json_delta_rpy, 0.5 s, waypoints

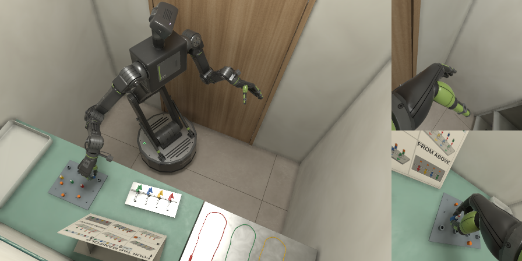R 268 -673 114, 0 -1 -100, 23 -97 1, 2, tips 16 34 124, 17 58 125, 7 45 63, -10 43 56, -22 42 51. L 521 278 184, 82 -29 -49, -29 -95 9, 96, tips 15 12 123, 21 -106 124, 4 -106 125, -13 -107 122, -28 -104 102. Base. Camera 1002 -687 1542, -35 36 -86, 68 73 3

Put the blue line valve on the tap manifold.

{"right": {"position": {"x": -7.0, "y": 13.2, "z": 2.3}, "rotation": {"roll": 0.4, "pitch": 0.3, "yaw": 0.0}, "grip": 0.00, "thumb": {"thumb_x": 2.4, "thumb_y": 15.9, "thumb_z": -5.2}, "index": {"index_x": 2.0, "index_y": -16.2, "index_z": -6.3}, "middle": {"middle_x": 0.0, "middle_y": -0.5, "middle_z": 0.2}, "ring": {"ring_x": -0.3, "ring_y": -0.6, "ring_z": 0.1}, "little": {"little_x": 0.7, "little_y": -0.8, "little_z": 0.1}}, "left": {"position": {"x": 0.3, "y": -0.4, "z": 0.0}}, "base": {"forward": -0.1, "left": 0.0, "turn_left": 0.0}}
